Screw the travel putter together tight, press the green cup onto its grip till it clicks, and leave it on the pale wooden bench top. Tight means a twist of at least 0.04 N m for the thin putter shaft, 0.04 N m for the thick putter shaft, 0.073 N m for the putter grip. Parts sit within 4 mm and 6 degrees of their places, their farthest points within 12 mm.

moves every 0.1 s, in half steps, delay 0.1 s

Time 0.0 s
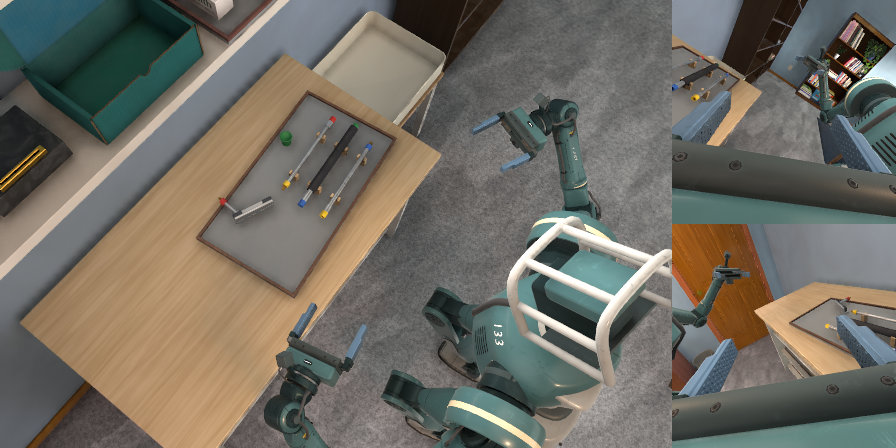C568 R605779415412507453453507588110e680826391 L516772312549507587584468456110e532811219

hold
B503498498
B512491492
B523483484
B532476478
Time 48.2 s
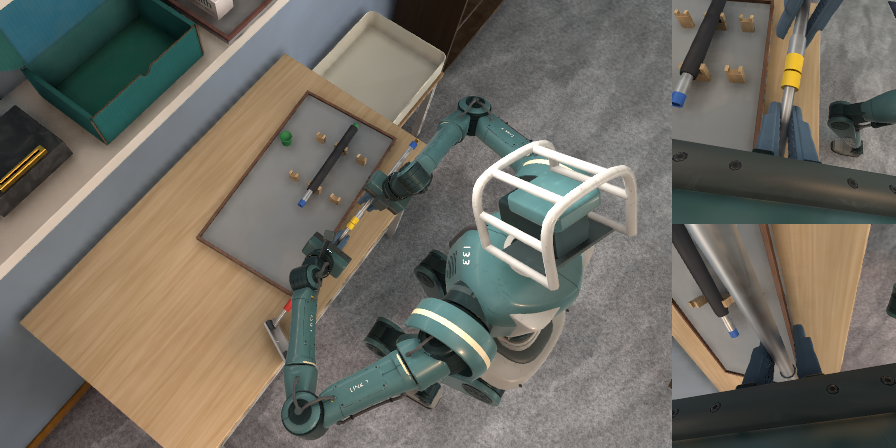C568 R535826399458590508578541452021e604796449 L523829377544556570579513440010e500787264

R482484510
R494470494
R504462483
R506458480
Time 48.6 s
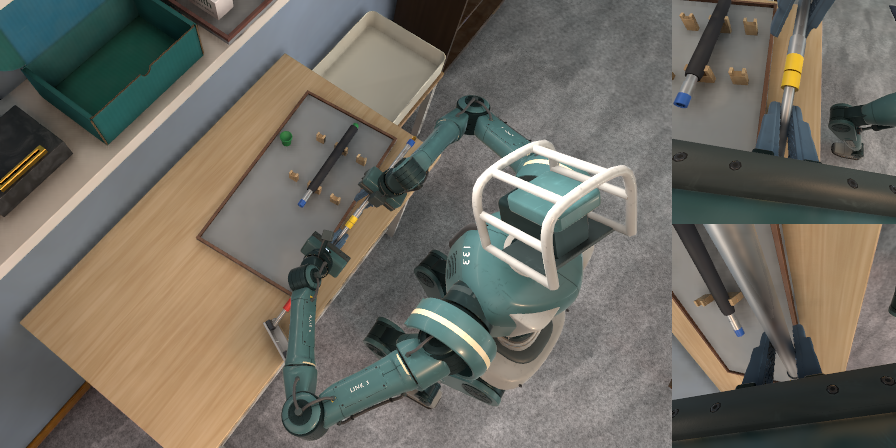C568 R533823400458590508578540452021e603795449 L522828378544554571580513441010e500787264

R510470480
R519492481
R517514492
R507530507
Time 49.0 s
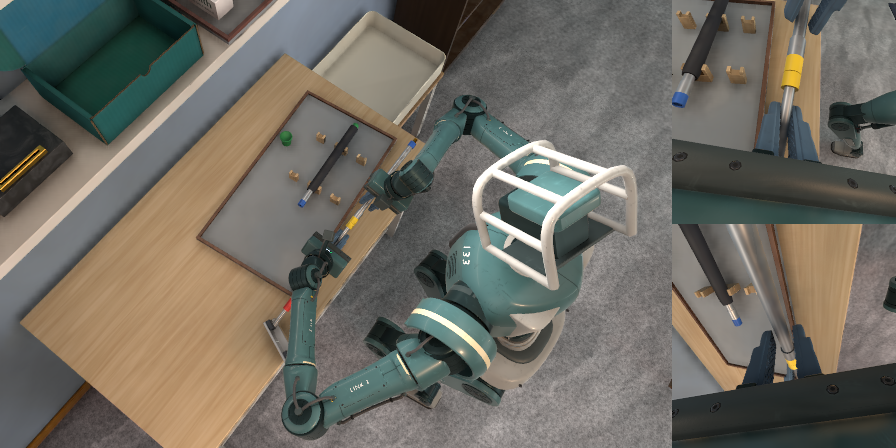C568 R536819396458590508578541452020e600793448 L522828377544555571579513440010e500787264

R498538518
R494540520
R490528520
R481508519
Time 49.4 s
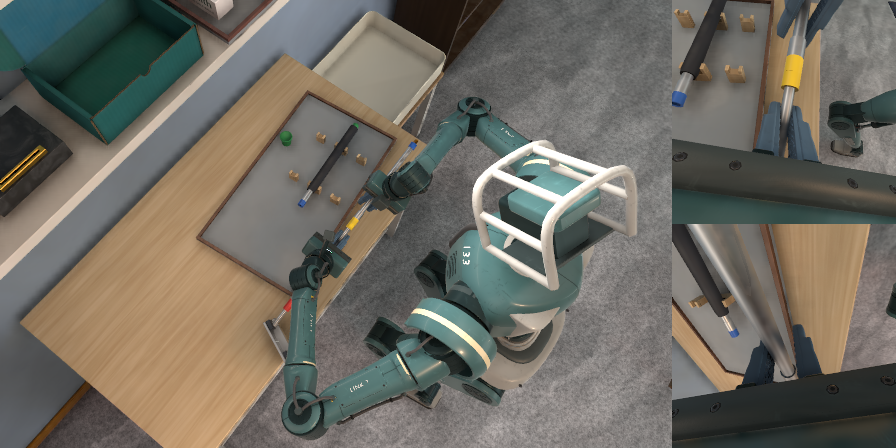C568 R535826399458590508578541452021e604797449 L523829377544556570579513440010e500787264

R482486510
R494470494
R502460482e478476498
R504458479
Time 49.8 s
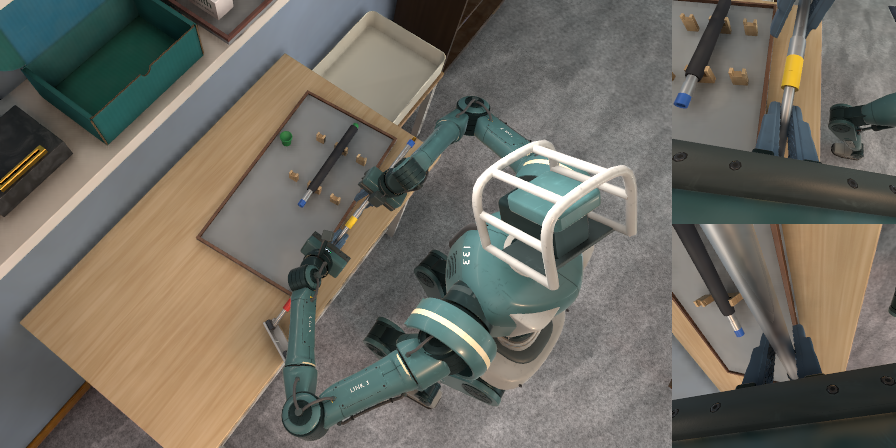C568 R533823400458591508578540452021e603796449 L522827377544554572580513441010e500787263

R504466483
R503482492
R499492497
hold
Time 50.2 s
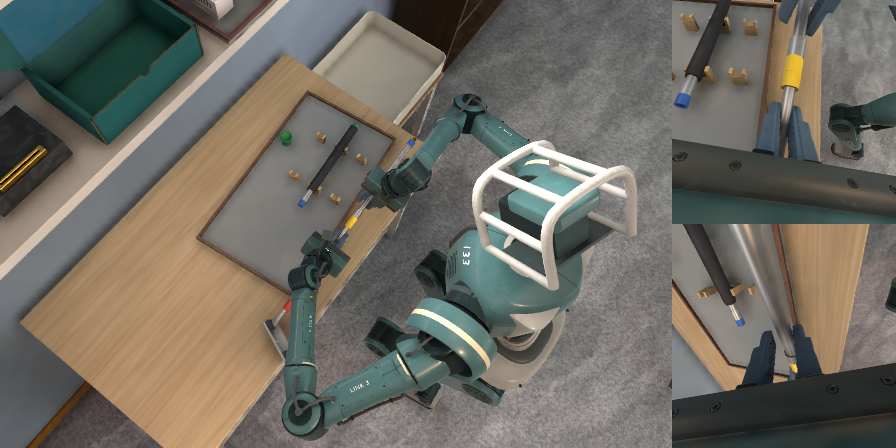C568 R534818397458590508578540452021e600792448 L522827377544554571580513441010e500787263

hold
R503490502500500500517
R508482505
R518472509502494501500
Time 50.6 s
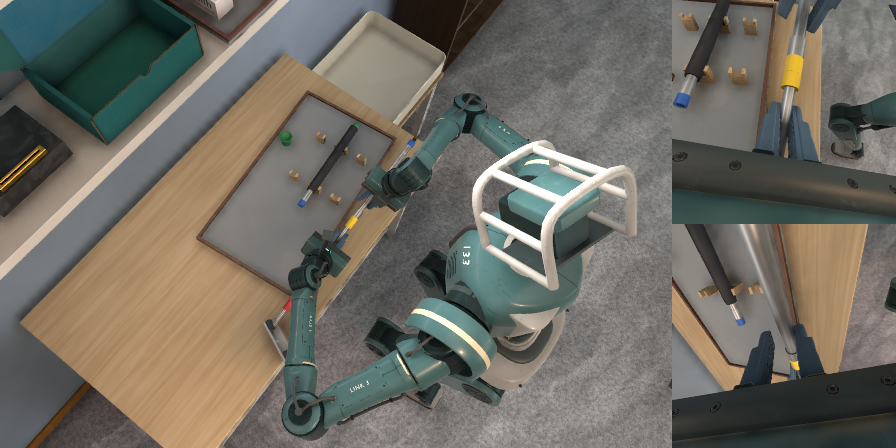C568 R534816397458591508578540452028e600792448 L522828377544555571579513441010e500787263

R525464509503486502500
R529454507507470504500
R531448508510450506500
R531450508515432510500
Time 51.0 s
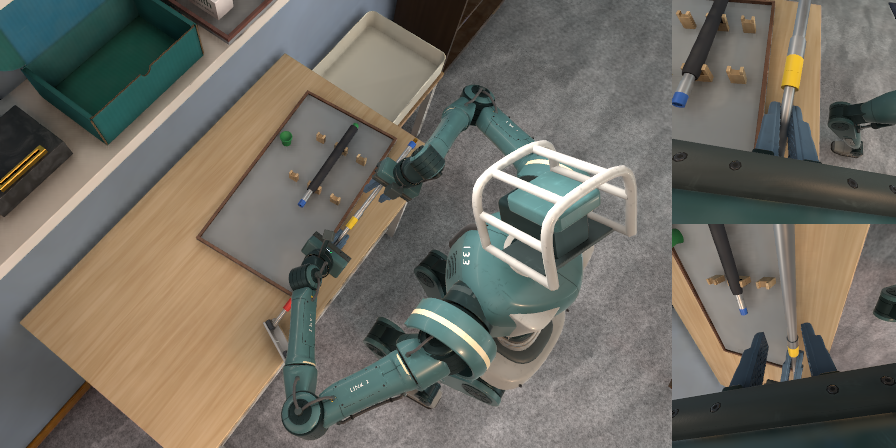C568 R540807399455589504584544468038e603788452 L522828377544555571579513440010e500787264

R532454509517420514500
R534460514521414519500
R534466522524414522500
R534472529526418526500
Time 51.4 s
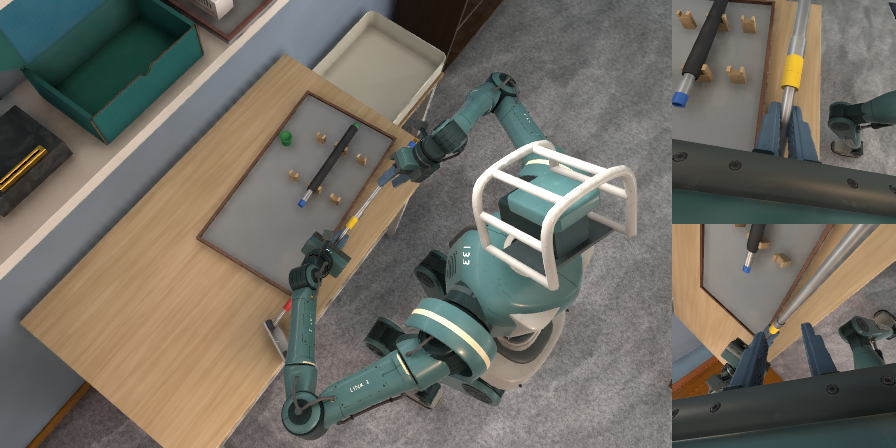C568 R547797402447584486579555528038e618784459 L522828377544555571579513440010e500787264

R533478531527422529500
R531484534525426531500
R529488536524432532500
R528492537526436533500
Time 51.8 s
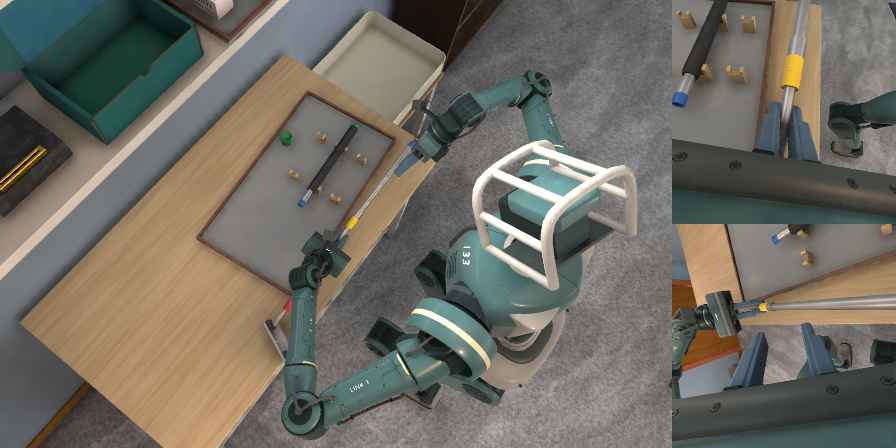C568 R555792409442575469535557574038e640784461 L522828377544555571579513440010e500787264

R527496539525440535500
R526498538524444537500
R524500537525446540500
R521504537525448542500
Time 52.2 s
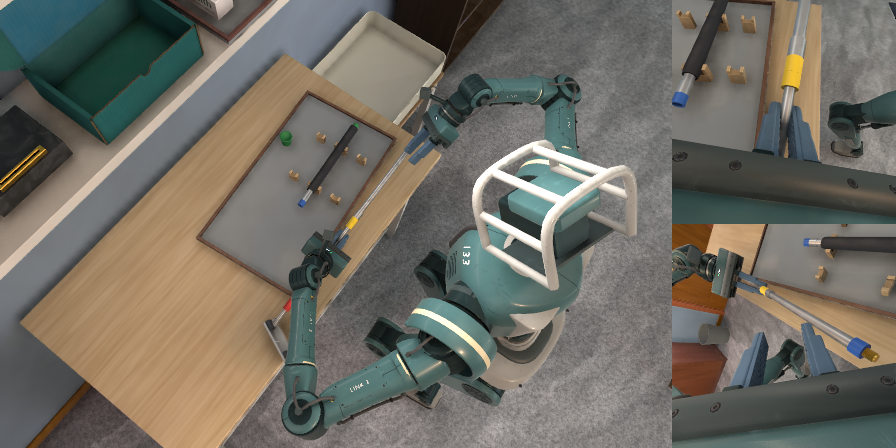C568 R561791417439566456484544588038e659785459 L522828377544555571579513440010e500787264

R521506537527450543500
R519508536527450546500
R516510534526452548500e532492487
R513514535525456550500e524498489
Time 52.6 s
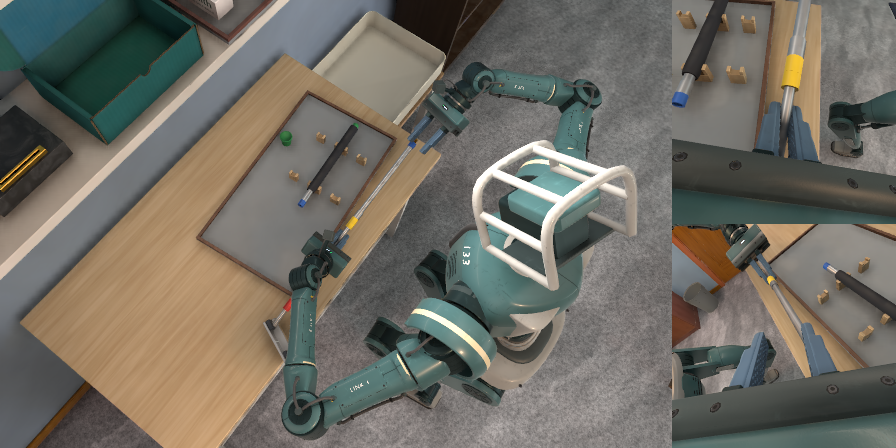C568 R565793425438555445441514580038e671783455 L522828377544555571579513440010e500787264

R512514534528456553500
R511518531529456559500
R507520526529458562500
R503520521528464561500
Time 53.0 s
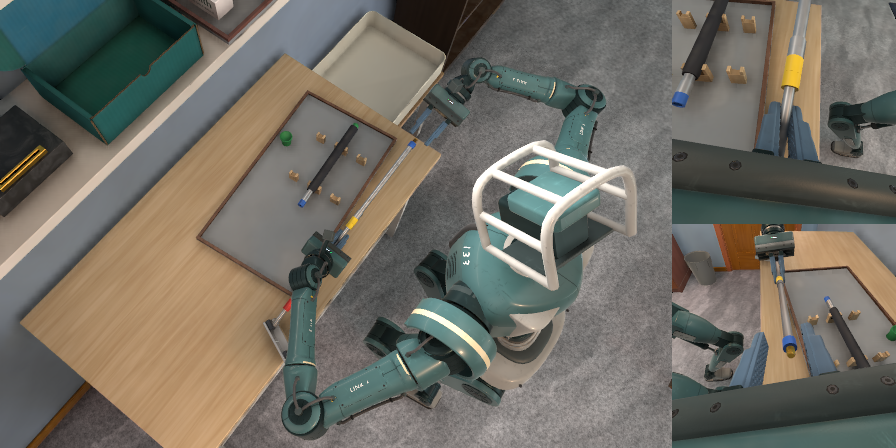C568 R568796433437542434422470555038e674786453 L522828377544555571579513440010e500787264

R501520517526468555500
R500516512519476541500
R498510506512486526500
R499504502506494513500
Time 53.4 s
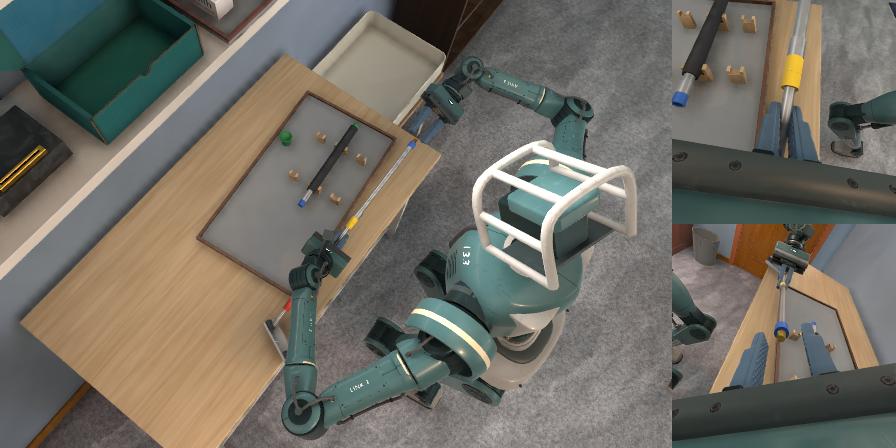C568 R568800436439531427430435531038e671796451 L522828377544555571579513440010e500787264

hold
hold
R498502496
R495504492
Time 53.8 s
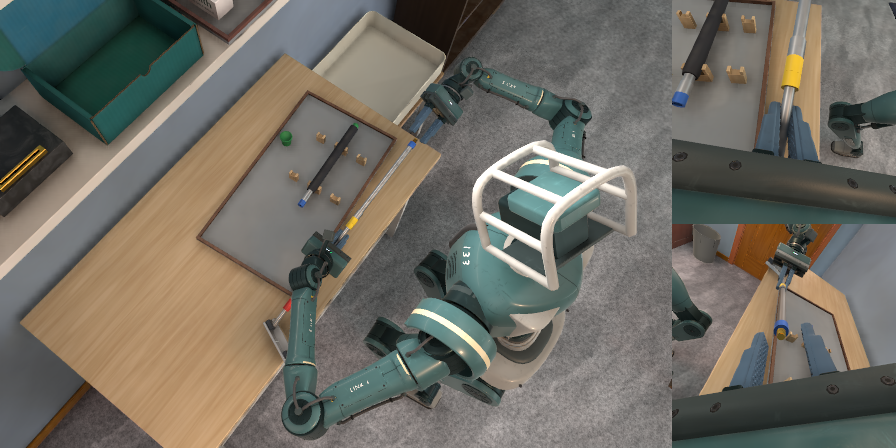C568 R568800436439530426432432528038e670797450 L522828377544555571579513440010e500787264

R491508485
R487510480500500500490
R484512478
R482512476
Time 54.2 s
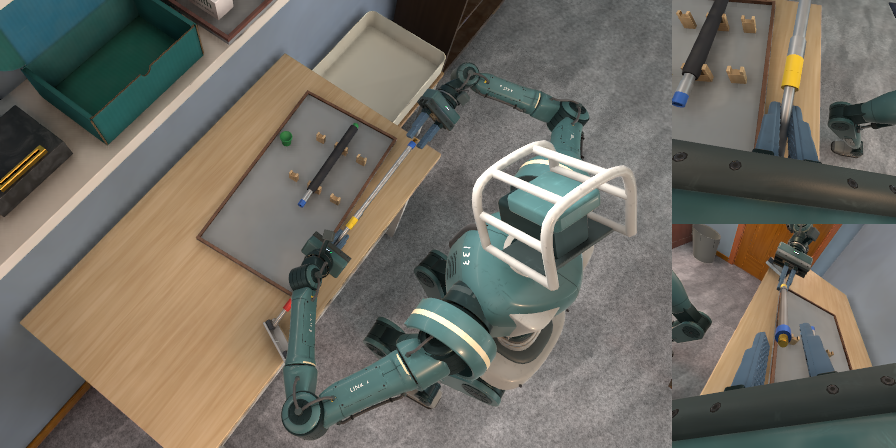C568 R566802433439530426432432529031e669799450 L522828377544555571579513440010e500787264

R484510480
R488506485
R492504490
R495502492497500498487
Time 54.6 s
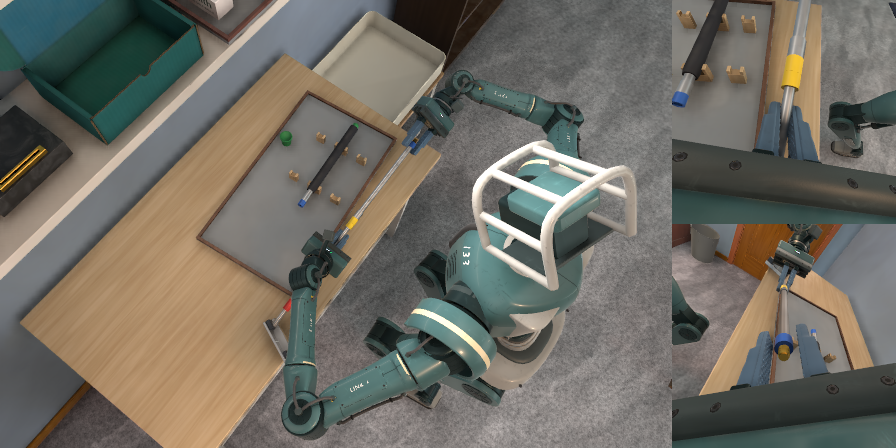C568 R562804429439530426432432529028e667802450 L522828377544555571579513440010e500787264

R498500496486506484500
R500500500474514467500
R500500500456522446500
R500500500442528427500
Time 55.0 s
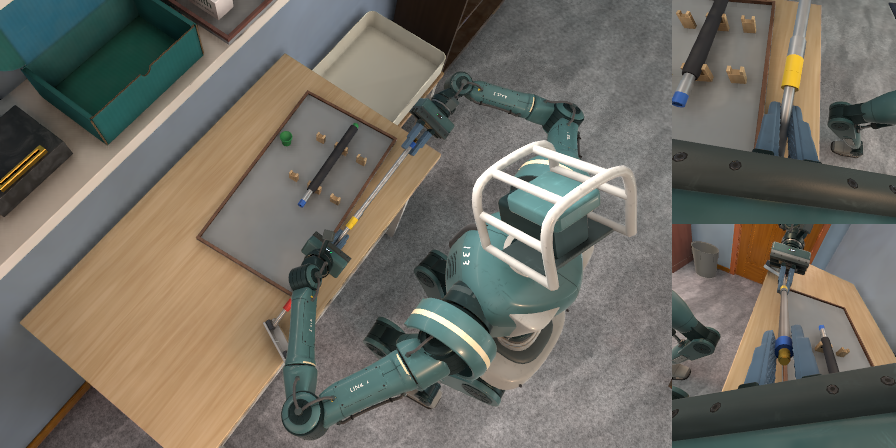C568 R562804428439530426424451543018e667801451 L522828377544555571579513440010e500787264

R500500500438530419495
R500500500435530420500
R500500500434532417500
R501502498434530417500
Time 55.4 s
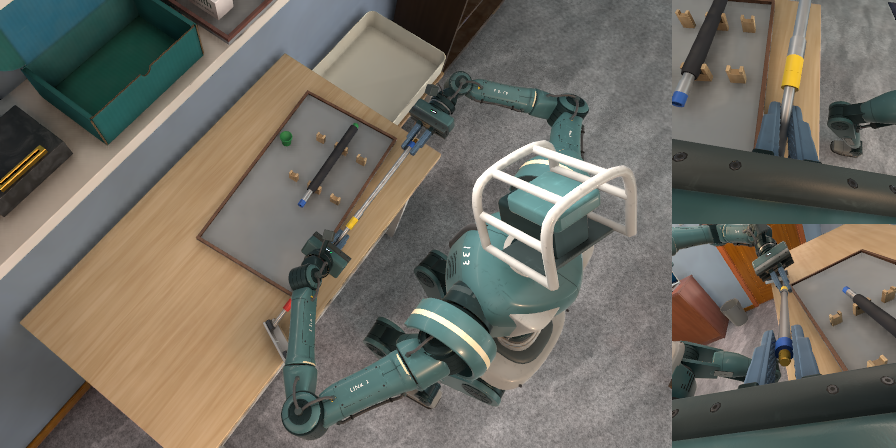C568 R562804428439529426430524567018e668795453 L522828377544555570579513440010e500787264

R503502499436530418500
R501500498436530418500
R501500498436530418500
R500500500438530419500
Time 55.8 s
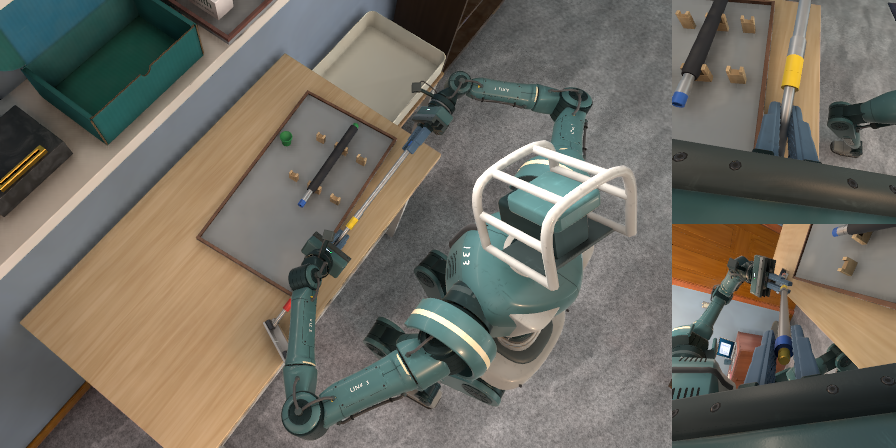C568 R562804428439530426480584550018e668791454 L522828377545555570579513440010e500787264

R500500500444526431506
R500500500460520448505
R500500500476512470500
hold
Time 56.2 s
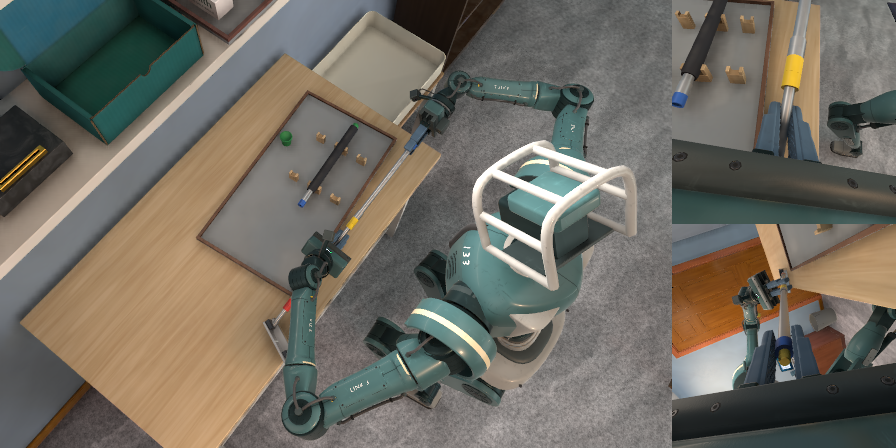C568 R562804428440529426527595516018e668788455 L522828377545555570579513440010e500788264

hold
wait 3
R501496498501500498490 L499496502
R499492497 L497492498
R492492490500500500500 L490488489
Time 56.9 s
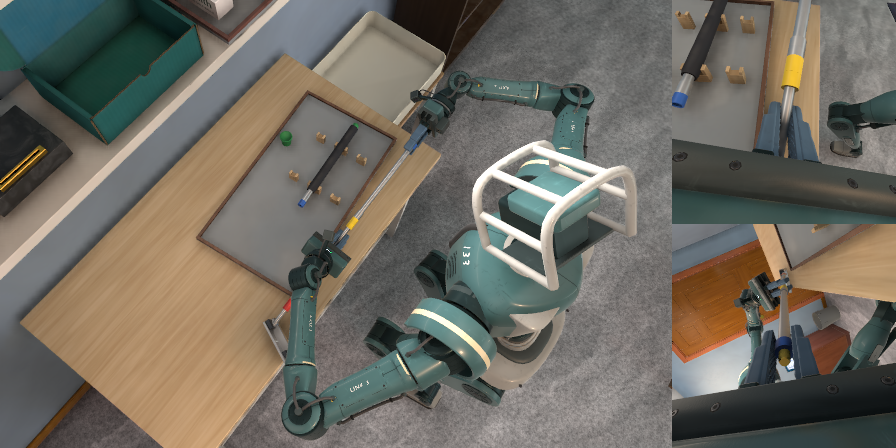C568 R562804428439529426529595514017e668787455 L522828377545555570579513440010e500787264

R484494480 L482486479
R473500464496500502500 L472488463498498503500
R465510451496500502500 L461492446495498504500
R456518439496500502500 L451500435494498506500
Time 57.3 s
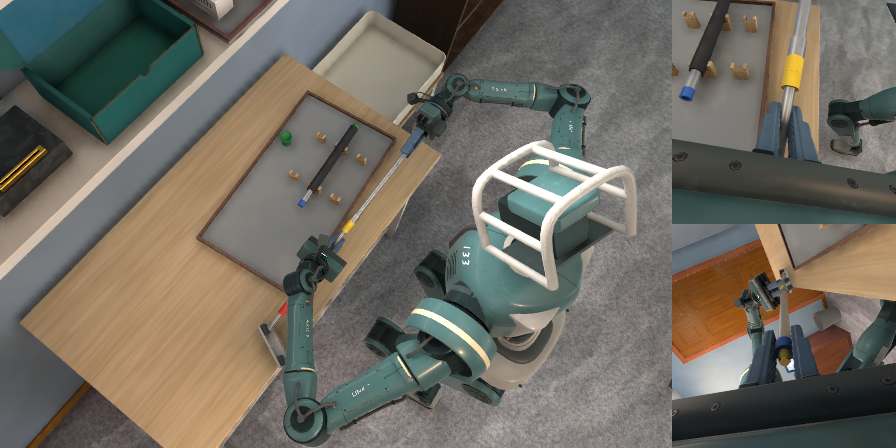C568 R558803424439529426528595514017e666789455 L519826372544555571579513440010e501785259

R452524434498498503500e453534503 L447506430
R452526431497498505500e447534501 L447508428497498505500
R450526430497498505500 L445508427496498507500
R450526430495498504500 L447508428494498506500
